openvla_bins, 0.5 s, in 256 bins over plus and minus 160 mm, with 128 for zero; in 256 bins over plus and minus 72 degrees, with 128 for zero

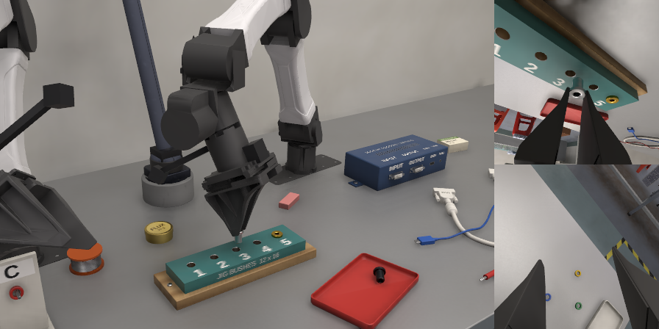R -174 72 525, 69 71 -15, -2 -19 -98, 75. L -16 92 789, 38 91 15, 47 -33 82, 17. Camera 455, 0 -92 -38

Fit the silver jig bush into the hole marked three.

128 128 128 128 128 128 255 126 131 125 130 129 135 23
